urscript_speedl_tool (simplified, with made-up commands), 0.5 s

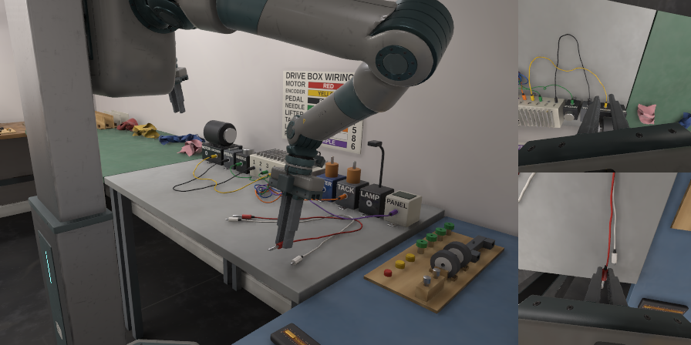R 61 403 806, -17 98 -14, 65 1 -76, 13. L -324 186 1543, 12 97 19, -85 0 53, 22. Base. Camera 460, 0 28 96, 100 0 0

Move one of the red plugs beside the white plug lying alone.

right: speedl(in_tool([0.014, 0.091, 0.068, -0.07, 0.01, -0.27]), a=5)
right: rq_move(255)
left: speedl(in_tool([0.139, -0.220, 0.060, -0.21, -0.01, -0.91]), a=5)
left: rq_move(212)
set_base([0.000, 0.000, 0.000])
